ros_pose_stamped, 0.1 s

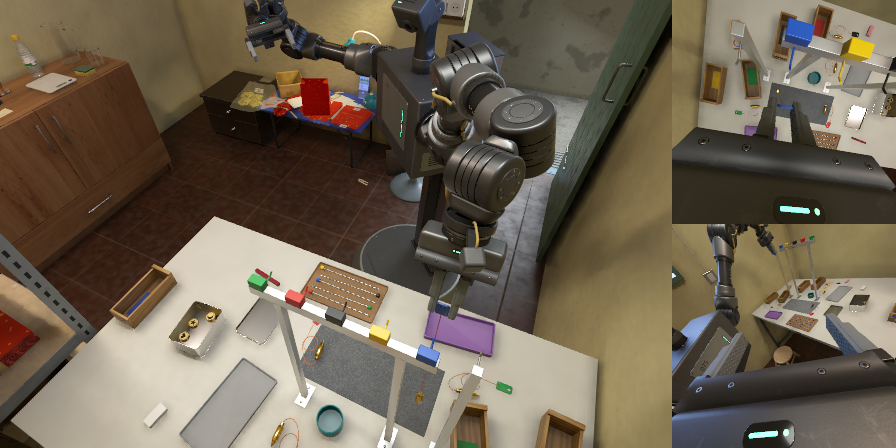R 471 -141 476, -11 97 -23, 99 8 -13, 110. L 350 785 435, 23 27 -93, 75 -66 0, 20. Base. Camera 560 1056 945, -14 -68 -72, -97 25 -5
right_pose: {position: {x: 0.4705, y: -0.1406, z: 0.4762}, orientation: {x: -0.560, y: -0.549, z: -0.382, w: 0.490}}
right_gripper: {position: 0.1100}
left_pose: {position: {x: 0.3502, y: 0.7848, z: 0.4345}, orientation: {x: -0.895, y: -0.407, z: -0.164, w: 0.077}}
left_gripper: {position: 0.0196}
base: {forward: 0.0000, left: 0.0000, turn_left: 0.000}

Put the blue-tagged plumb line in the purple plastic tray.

right_pose: {position: {x: 0.4703, y: -0.1420, z: 0.4762}, orientation: {x: -0.559, y: -0.549, z: -0.382, w: 0.490}}
left_pose: {position: {x: 0.3200, y: 0.7336, z: 0.4425}, orientation: {x: -0.898, y: -0.408, z: -0.150, w: 0.069}}
left_gripper: {position: 0.0170}
base: {forward: -0.0001, left: 0.0000, turn_left: 0.000}
